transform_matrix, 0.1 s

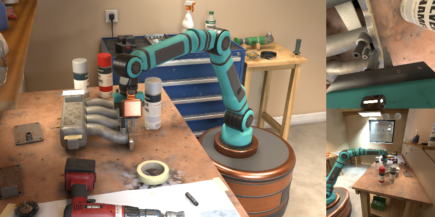R 733 561 941, 0 12 -99, -100 -2 0, 14. Base. Camera 831 1807 1614, -16 -89 -44, -99 17 2
matrix: 0.018 -1.000 -0.003 0.733 -0.992 -0.018 0.121 0.561 -0.121 0.001 -0.993 0.941; gripper: 0.014
base: 0.000 0.000 0.000

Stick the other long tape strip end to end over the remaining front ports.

matrix: 0.016 -1.000 -0.001 0.732 -0.992 -0.016 0.122 0.562 -0.122 -0.001 -0.993 0.964
base: 0.000 0.000 0.001
